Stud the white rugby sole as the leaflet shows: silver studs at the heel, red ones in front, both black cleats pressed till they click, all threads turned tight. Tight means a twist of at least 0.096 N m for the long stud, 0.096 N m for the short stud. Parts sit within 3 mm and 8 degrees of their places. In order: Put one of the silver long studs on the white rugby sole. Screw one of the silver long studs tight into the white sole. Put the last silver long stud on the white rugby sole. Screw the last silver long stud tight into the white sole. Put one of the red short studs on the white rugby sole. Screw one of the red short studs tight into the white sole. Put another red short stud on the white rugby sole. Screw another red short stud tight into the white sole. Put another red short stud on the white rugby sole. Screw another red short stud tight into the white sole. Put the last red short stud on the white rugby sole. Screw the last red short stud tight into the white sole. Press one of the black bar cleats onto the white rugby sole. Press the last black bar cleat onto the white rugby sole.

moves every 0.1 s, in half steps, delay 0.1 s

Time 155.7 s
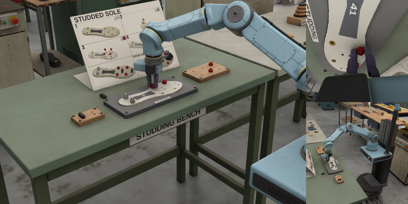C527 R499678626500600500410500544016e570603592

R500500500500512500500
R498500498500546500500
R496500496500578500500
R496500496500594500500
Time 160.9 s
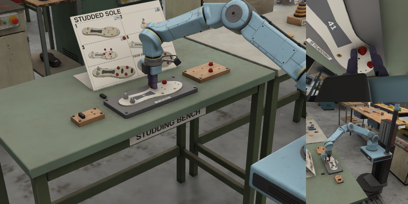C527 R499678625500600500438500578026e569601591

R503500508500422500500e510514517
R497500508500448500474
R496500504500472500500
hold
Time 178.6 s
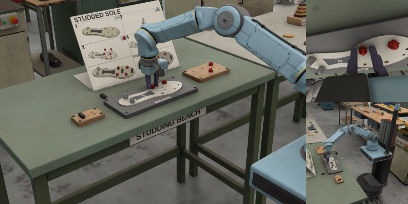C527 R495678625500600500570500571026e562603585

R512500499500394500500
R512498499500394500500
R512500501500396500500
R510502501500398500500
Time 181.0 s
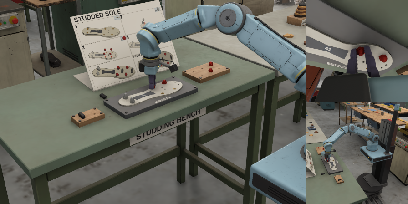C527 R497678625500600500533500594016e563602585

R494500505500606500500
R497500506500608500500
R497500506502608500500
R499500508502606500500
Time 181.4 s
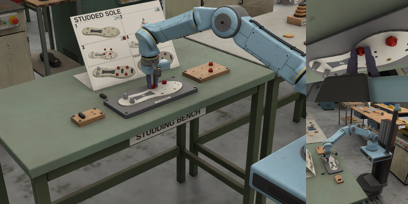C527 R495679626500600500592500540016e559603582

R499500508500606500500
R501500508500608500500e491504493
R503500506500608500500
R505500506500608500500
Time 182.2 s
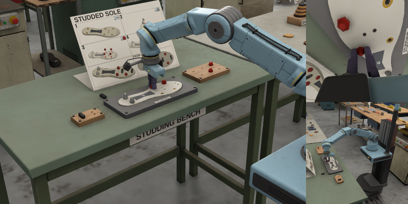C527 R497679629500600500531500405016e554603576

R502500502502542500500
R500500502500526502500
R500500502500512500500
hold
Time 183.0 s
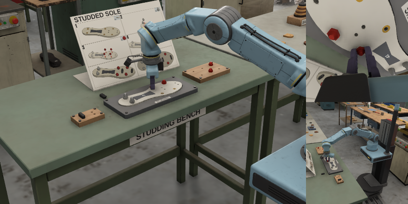C527 R497679629500600500503500400020e553603575

R500500500
hold
R500498504
R501496506
R501498506
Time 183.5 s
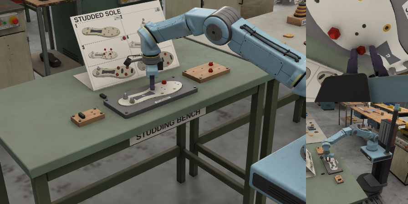C527 R497678630500600500503500400026e553603575

hold
hold
hold
R500492500
R500482500502498502500
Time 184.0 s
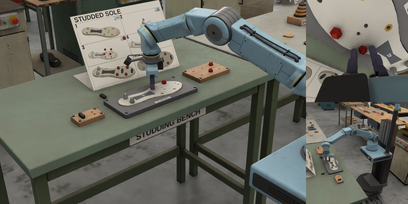C527 R497678630500600499503499400026e553604576

R500468500505490506500
R504460502509482509500
R521458514515466513500
R541462526524448518500
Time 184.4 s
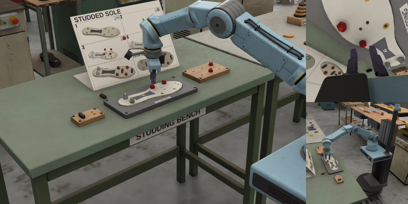C527 R499670631493600506518508402026e558594573

R558470538534432515500e579416506
R566478542539420510500
R571486543540414500500
R575492545541412490500
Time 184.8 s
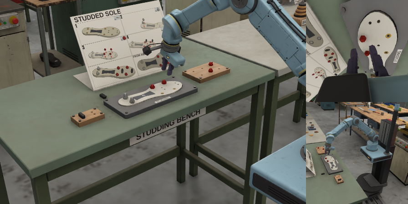C527 R511665639478595523561532427026e571581575

R575498543538412478500
R577502543533414471500
R577504543527414465500
R579502544522416462500
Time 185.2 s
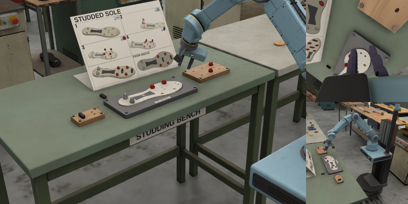C527 R530665650476592532597526499026e589574583

R574506541514420462500e563510546
R570508535504426463500e561520548
R566512534496428464500e560534554
R557514528488424465500e563552566
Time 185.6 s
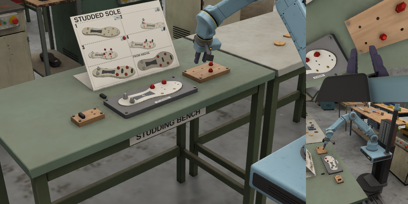C527 R545666657485596525583499556026e603579593

R553516527483428468500e555562565
R547520523477436474500e529562553
R532522515478446480500e504554536
R517522506483462488500
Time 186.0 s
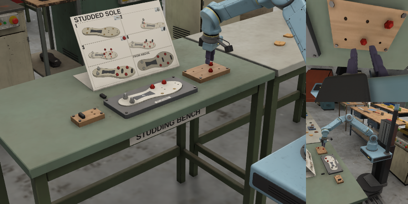C527 R555670662497600505546497589026e610591605

R506518501489480493500
R502508500496492496500
hold
hold
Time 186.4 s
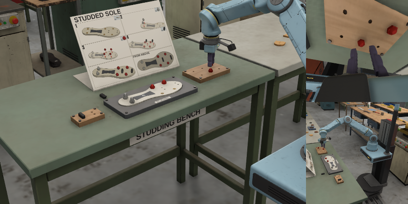C527 R556673663500600500537500593026e609595606

R498510500
R498520500
R500528500
R500528500
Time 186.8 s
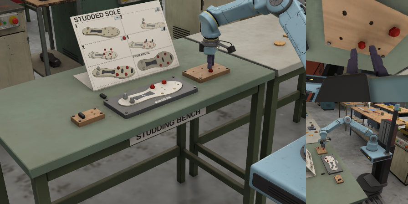C527 R556676663500600500537500593026e608596607

R500522504
R503514506
R502508504
hold
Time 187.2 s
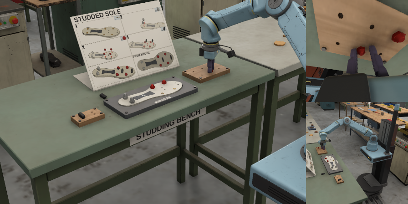C527 R556680663500600500537500593026e608598608

hold
R500500500500500500474
hold
hold
hold
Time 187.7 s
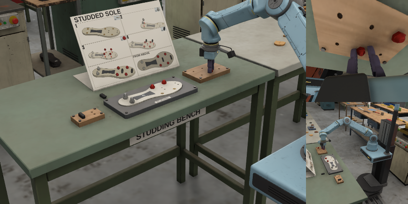C527 R556680663500600500537500593017e608598608

hold
hold
hold
hold
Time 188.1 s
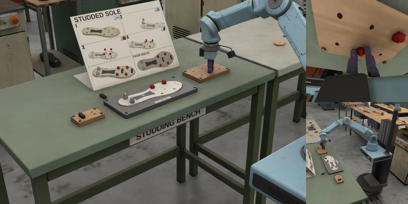C527 R556680663500600500538500593016e608599608

R500488500
R498474500500498500500
R491460491500492500500
R482450478500482500500
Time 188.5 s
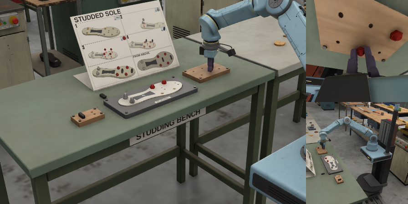C527 R556676663500600500536500593016e608596607

R464450457500462500500
R445458437498446500500
R434474424498436500500e482476482
R432486420500430500500e478484484
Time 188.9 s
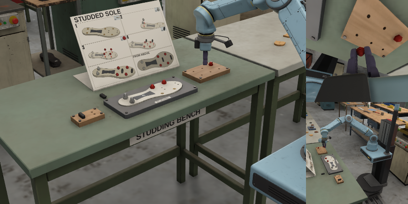C527 R548667654500600500511500599016e606590603

R428498421500430500500e470490485
R426502419500430500500e464496485
R428508423500428500500e463504490
R435516430500428500500
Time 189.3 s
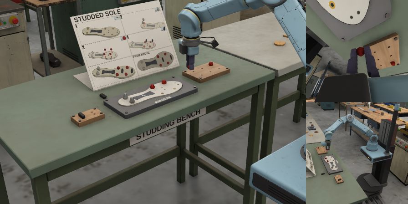C527 R533666637500600500458500591016e600588599

R448526447500434500500
R464532459500442500500
R480530478498458500500
R493526493498474500500
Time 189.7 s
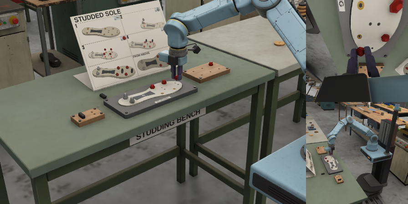C527 R520672624500600500417500555016e592592599

R498516500500488500500
R500504500
hold
hold
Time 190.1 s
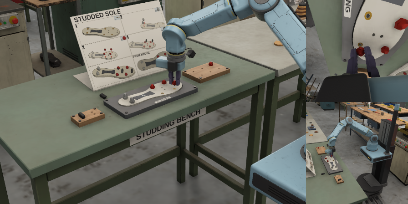C527 R520674623500600500412500548016e591593599

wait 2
R500502500
R500506500
R500510500
R498512500
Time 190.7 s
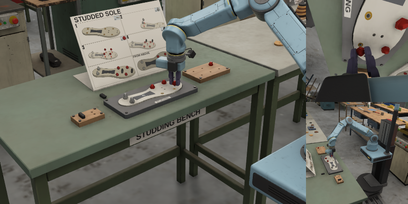C527 R520675623500600500413500549016e591593600

R498510500
R500508500
R500508500500500502500
R500508500
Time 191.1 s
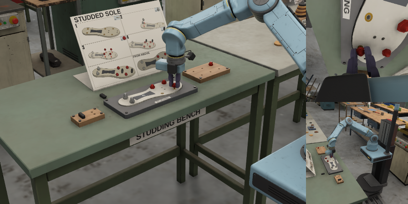C527 R520677623500600500413500549016e591594600

hold
hold
R498502498500538500500e496500498
R496502496500578500500
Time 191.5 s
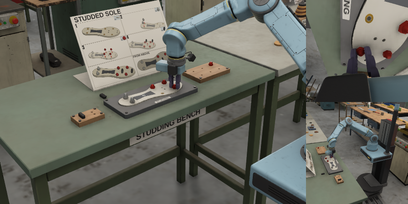C527 R520678623500600500415500552016e591595600

R495502494500596500500e471472467
R494502497500602500500
R494502497500606500500
R494502499500606500500
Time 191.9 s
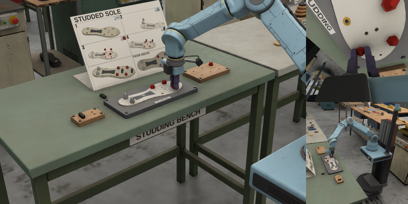C527 R519678622500600500462500593016e586590595

R494502501500606500500
R494500501500604500500
R494500503500606500500
R492502505500608500500
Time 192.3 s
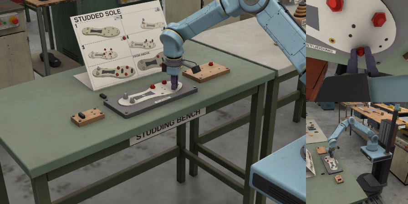C527 R517678622500600500541500591016e582588591

R494500505500608500500
R495500507500608500500
R497500506500612500500
R499500508500614500500
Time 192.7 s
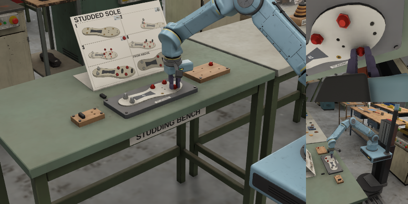C527 R516678623500600500595500531016e576587586

R499500508500614500500
R501500508500614500500
R503500506500614500500e484496481
R504500504502616500500
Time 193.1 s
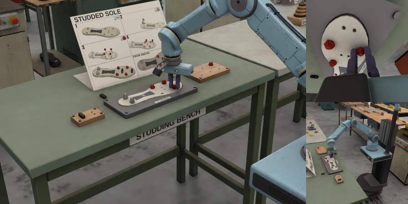C527 R516678625500600500585500447016e571586581

R506500503500612500500
R504500502500598502500
R504500502500574500500
R502500500500538500500
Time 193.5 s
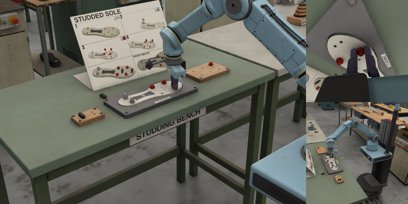C527 R518678626500600500512500401016e566586575

hold
hold
R498500500500500500510
hold
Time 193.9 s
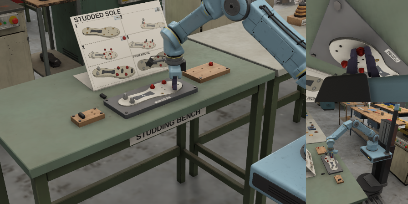C527 R518678626500600500502500400016e566586575

hold
hold
hold
R500500502500486500500
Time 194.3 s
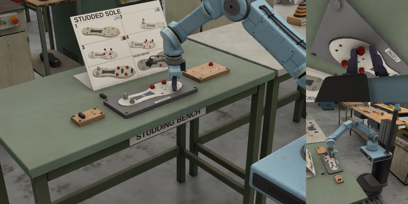C527 R518678626500600500501500400026e566586575

R499498506500466500500
R494498505500436500500
R492498501500408500500
R489500495500392500500e523504526
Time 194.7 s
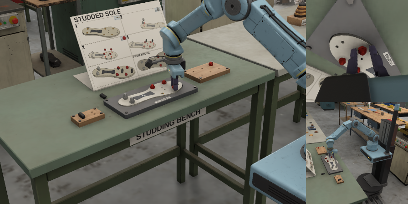C527 R517678627500600500528500404026e567586577

R491500493500390500500
R493500493500388500500
R495500488500388500500
R497500488500390500500
